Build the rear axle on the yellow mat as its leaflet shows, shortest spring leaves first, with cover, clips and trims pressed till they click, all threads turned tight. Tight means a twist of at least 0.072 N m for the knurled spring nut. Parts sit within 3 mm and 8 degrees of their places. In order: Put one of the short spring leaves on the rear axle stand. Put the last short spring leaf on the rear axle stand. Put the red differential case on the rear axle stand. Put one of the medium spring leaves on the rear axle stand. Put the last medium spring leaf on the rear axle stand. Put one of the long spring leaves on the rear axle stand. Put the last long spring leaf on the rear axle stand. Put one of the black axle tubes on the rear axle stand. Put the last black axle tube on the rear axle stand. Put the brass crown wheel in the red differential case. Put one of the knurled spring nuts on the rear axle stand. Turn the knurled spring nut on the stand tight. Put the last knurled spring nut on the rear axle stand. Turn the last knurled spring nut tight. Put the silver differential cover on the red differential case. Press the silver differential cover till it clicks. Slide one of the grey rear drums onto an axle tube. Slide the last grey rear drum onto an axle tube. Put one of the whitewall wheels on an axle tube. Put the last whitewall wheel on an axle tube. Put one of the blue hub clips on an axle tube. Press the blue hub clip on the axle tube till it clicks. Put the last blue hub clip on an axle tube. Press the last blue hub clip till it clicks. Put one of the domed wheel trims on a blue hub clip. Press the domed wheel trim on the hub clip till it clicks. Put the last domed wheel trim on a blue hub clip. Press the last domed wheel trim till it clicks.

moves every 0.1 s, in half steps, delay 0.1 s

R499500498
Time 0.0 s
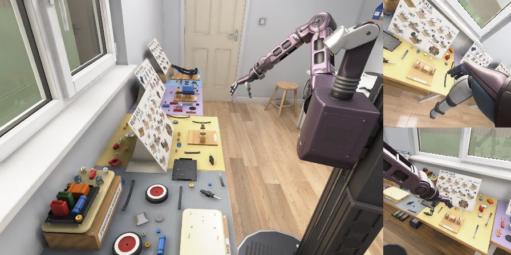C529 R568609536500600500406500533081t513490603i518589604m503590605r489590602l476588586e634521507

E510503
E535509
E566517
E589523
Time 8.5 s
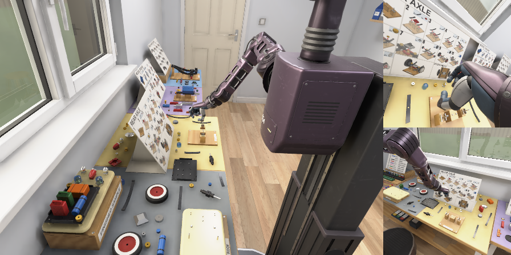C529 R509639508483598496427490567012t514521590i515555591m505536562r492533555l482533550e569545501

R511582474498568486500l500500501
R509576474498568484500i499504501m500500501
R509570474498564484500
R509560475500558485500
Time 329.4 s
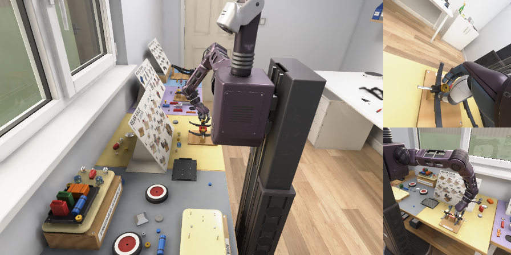C529 R521657549500600500595500469018t513524604i520554606m505554605r492534554l482533549e531558539

R499500497500440500500t500504499i499498499m500499499
R499498497500486500500t501508498i499496499m500498499r500500499l500500499
R501498498502544501500t501513496i499494498m500496498r500500497l500500498
R501498498500588500500t500509497i499495498l501500498
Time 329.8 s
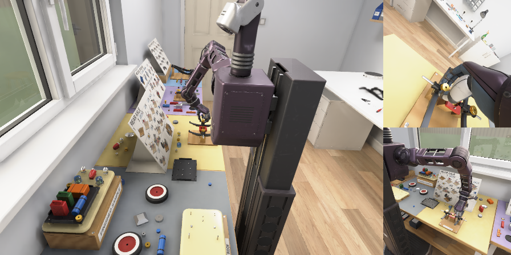C529 R521657549500600500598501482014t513526604i520552605m505553605r491534554l482533549e530556539

R501498498500608500500l501501498
R501498498500610500500t501510498i499495499m500495499r500500498l501501498
R500498496500610500500t501511497m499495498r500500498
R499498497500610500500t502512497m499494498r500500498l500500498
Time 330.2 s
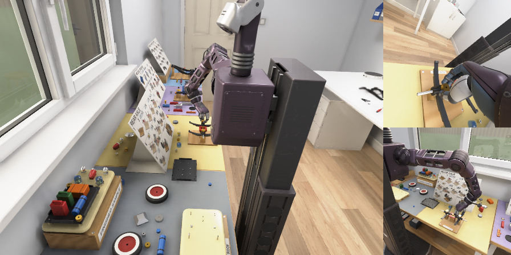C529 R521657549500600500556500417014t512526604i520552605m505553605r492534551l483534546e532559539

R499498497500610500500t501513496i499494498r500500498l500500498
R497498497499610502500m500494498r500500498
R497498497499608502500i499493498r500501498l500500498
R497498497500610500500
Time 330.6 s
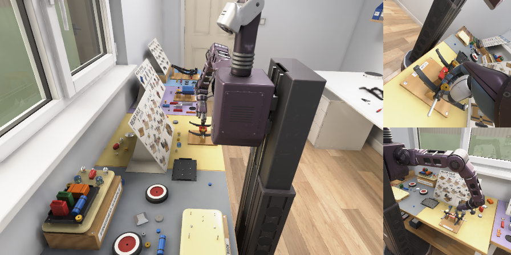C529 R521657549500600500479500402013t513526604i520551605m505552605r492534549l482534544e534557539

R496498498500610500500
R496498498501610503500
R496498498501610503500i499494498r500501499l500501500
R496498500500610500500
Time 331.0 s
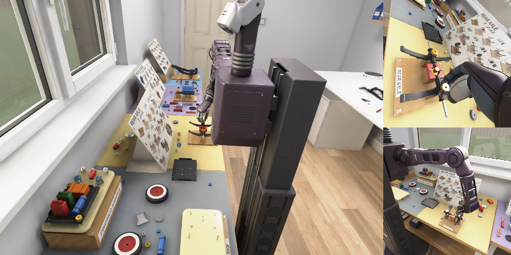C529 R521657549499600500415499448013t513526604i520551605m505552605r492535548l482534543e537552539

R496498500500610500500t500512496m500495498
R496498500500604500500t500511497e512484496
R497498501500598500500i499495498m500496498
R497498501502594501500
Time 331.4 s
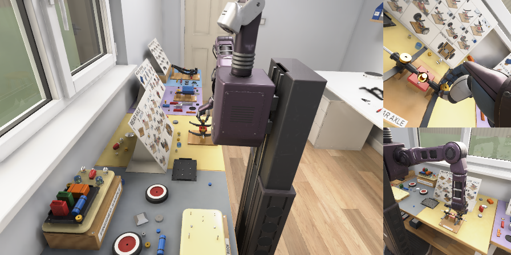C529 R521657549500600499402500522013t513526604i520551605m505552605r492536547l482535543e540548538

R497498501502590501500m500496499
R499498502500584500500
R500498500500554500500
R500498500501522498500
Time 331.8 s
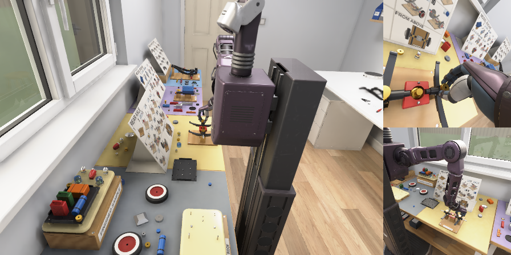C529 R521657549499600500428500570013t513526604i520551605m505552605r492536547l482535543e541547537

Rt500509497i499496499m500497498
hold
Rt500507498i499497499m500498499
Rt500502500i500499500m500499500
R499498502502500501500t500499500i500501500m500501500
R499498502502498501500t500497500i500503500m500503500
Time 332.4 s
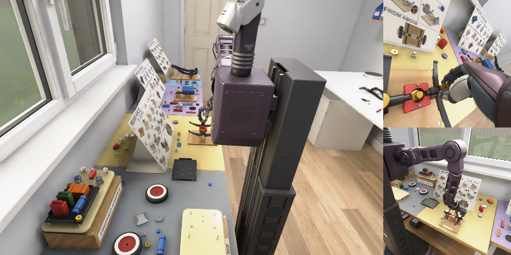C529 R521657549500600500430500572016t513524605i520552606m505553605r492536547l482535543e540547537

R500500500500490500500t500496499i500504499m500504500
R499500497500462500500t500497500i500503500
R497498497500432500500i500502500r500500501l500500501
R499498497500418500500t499500500i500501500m500501500
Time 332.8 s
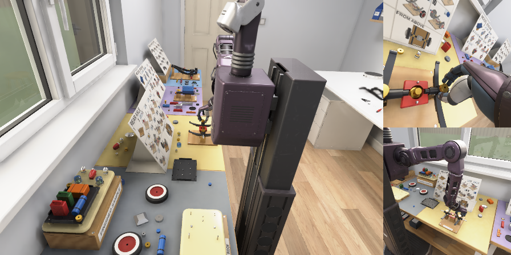C529 R521657549499600500414499550023t513521604i520556605m505557605r492536548l482535543e541547537

R501500498500416500500i500501500r500498505l500498505
R499500497500410500500r500499504l500499503
R499500497501402498500r500499502
R500500496501398498500r500500502l501500501
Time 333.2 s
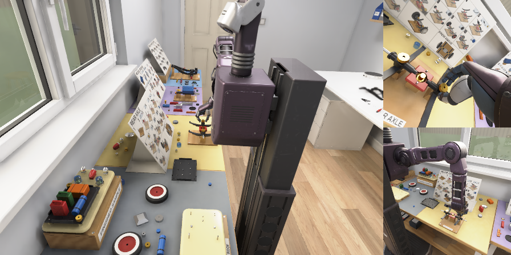C529 R521657549499600501401499487023t512521604i520557605m505557605r492534552l481533547e540549538

R500500496499394497500
R500500496499394497500l500500501
R502500496499394497500r500500502l500500501
R502498496500394500500l500500501
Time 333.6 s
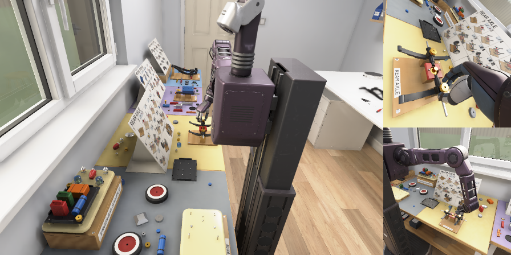C529 R521657549500600500438500421023t512521604i520557605m505557605r492534554l482533548e536554539

R501498498500392500500l500500501
R499498497500392500500r500500501l500500501
R499500497501392498500
R499500497501392498500
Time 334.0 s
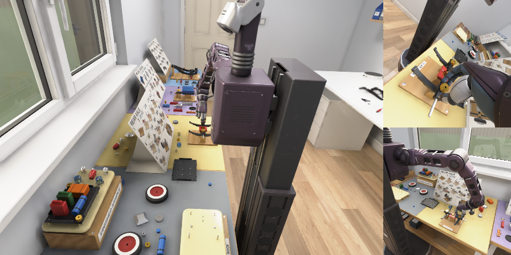C529 R521657549499600500512500401023t512521604i520557605m505557605r492534555l482533549e534558539

R499500497501392498500
R499498497500390500500l501500501
R499498497500392500500t500505500i500496500m500496500
R499498497501394498500
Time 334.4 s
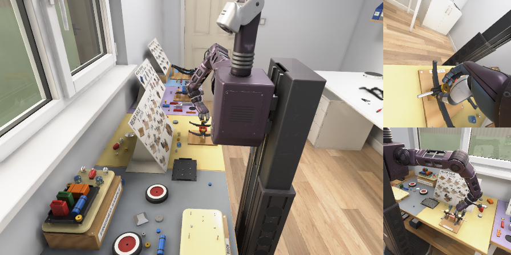C529 R521657549499600500579501439022t512522604i520556605m505556605r492534555l482533550e532559540

R499498497501400498500i500495500m500495500
R499498497500438500500i500499500m500499500
R499500497500488500500t501507498i499498499m500497499r500500499l500500499
R501500498500542500500t501512496i499496498m500495497r500500497l500500498
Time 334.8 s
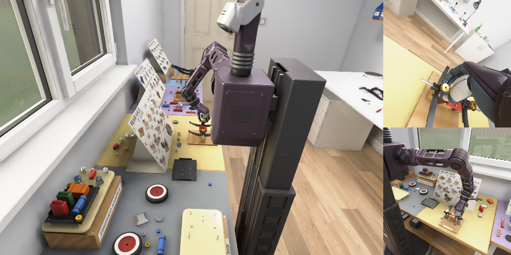C529 R521657549500600500598500480016t513525604i520553605m505554605r492534555l483533550e531558539

R501500498500580500500t501512496i499495498
R501498498500598500500t501512497i499495499m499494498l500500498
R502498496500602500500m499493498r500500498l500500498
R500498496500602500500t501511497r500500498
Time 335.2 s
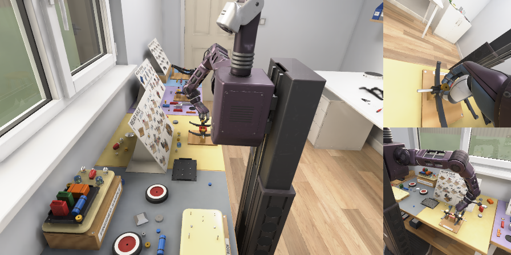C529 R521657549500600500565500424013t513526604i520552605m505553605r492534552l482533547e533559540

R499498497500600500500r500500498l500500498
R499498497500600500500
R497498497501600503500t500512496r500500498l500501498
R497500497501602503500
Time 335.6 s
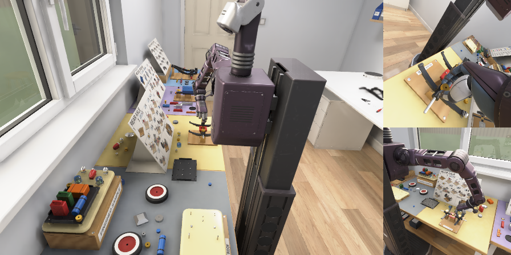C529 R521657549500600500498500400013t513526604i519552605m505553605r492534550l482534545e534558539

R497498497499602502500
R496498498500600500500r500501498l500501498
R496500498500602500500
R496498498501602503500
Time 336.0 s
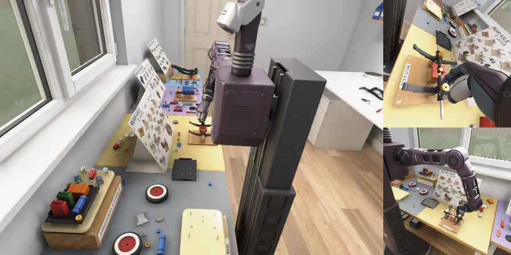C529 R521657549500600500430500428013t513527604i520552605m505553605r492535548l482535543e537553539

R496498500501602503500
R496498500500600500500t500512496r499501499
R496498500500598500500e512484496
R497498501502594501500
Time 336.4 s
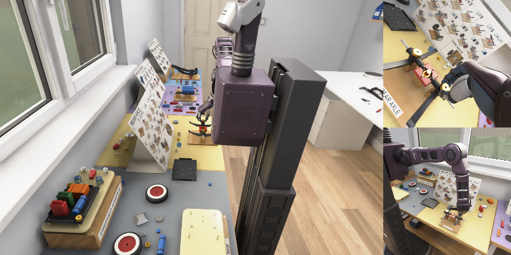C529 R521657549500600500400500493013t513526604i520552605m505552605r491536547l482535543e540549538

R497498501502588501500
R497498501500584500500
R497498503500582500500
R497498503502582501500
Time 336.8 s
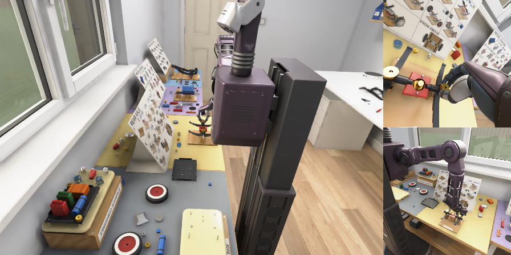C529 R521657549500600500415500552013t513526604i520552605m505552605r491536547l482535543e542547537

R499498502502578501500
R499500502500550500500
Rt498512496m500496498
R499498502502504501500
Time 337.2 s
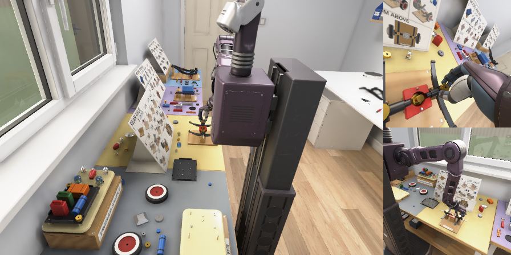C529 R521657549500600500440500580013t513526604i520551605m505552605r491536547l482535543e541547538

hold
hold
R499500497500500500500
hold
hold
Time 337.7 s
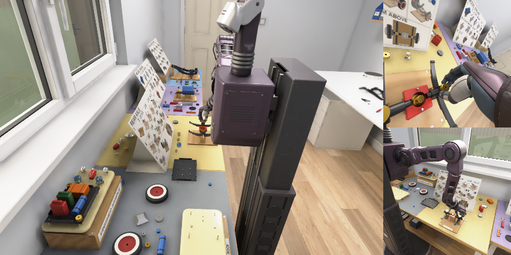C529 R521657548500600500441500581013t511526604i520552605m505553605r491536547l482535543e541547538

R500498500
Rt501510497
R499498502t500504499i500498499m500498499
R500498504501500498500t500499500i500501500m500501500
R500498504501498498500t499497500i500503500m500503500
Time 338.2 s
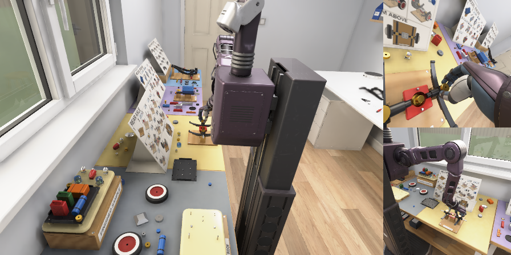C529 R521657549500600500441500581015t512525604i520552605m505553605r491536547l482535543e541547538

R499498502500494500500i500503500m500504500
R498498499500466500500m500503500
R496498498500434500500
R499500497500418500500i500501500
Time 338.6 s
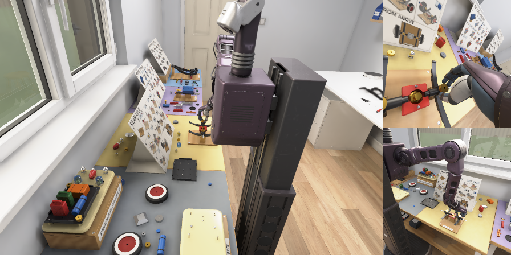C529 R521657549500600500423500564021t511522604i520555605m505556605r491536547l482535543e542547537

R501500498500416500500
R499500497500414500500
R499500497500412500500t501500500i500501500r500500501l500500501
R500500496500404500500t501499500r500499505l501498503
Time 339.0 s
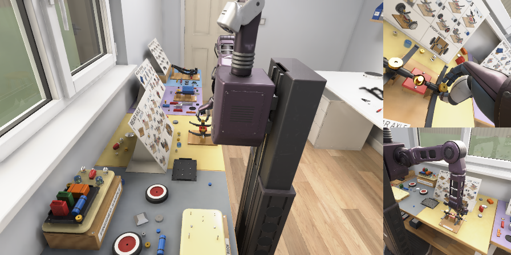C529 R521657550500600501400500507021t511523604i520556605m505556605r491536547l482535543e542548538

R500500496499396497500t502499500i500501500m500501500r500499504l500499503
R500500496499394497500l501498503
R500500496498390499500r500498503l500499504
R500500496498390499500
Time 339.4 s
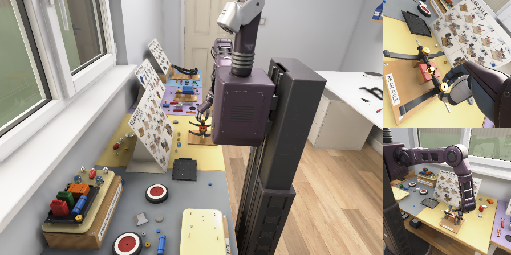C529 R521657549500600500424500435023t512522604i520557605m505557605r491534552l482533547e538553539

R502498496501390498500r500499503l500500503
R501498498501392498500
R499498497498390499500
R499500497498392499500r500501501
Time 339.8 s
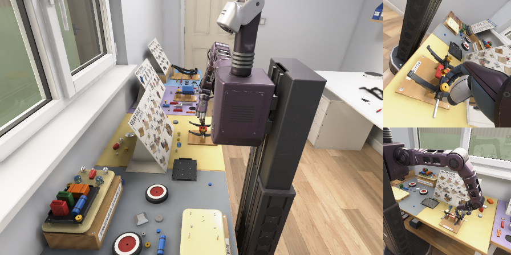C529 R521657549500600500493500400023t513522604i520557605m505557605r491533554l482533550e535558539

R499500497500392500500
R500500496501392498500
R499498497501390498500t500502500i500498500m500498500
R499498497500390500500t500503500i500496500m500496500
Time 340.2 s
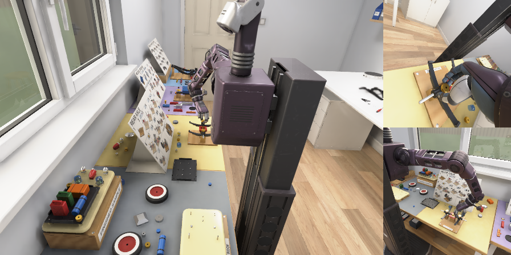C529 R521657549500600501567500426022t513522604i520557605m505557605r491534555l482533550e533560540

R499498497500394500500
R499498497500428500500t500503500i500497500m500496500
R499500497500476500500t500501500i499500500m501500500
R499500497500530500500t500506499i500498500m500498499r500500499l501500499
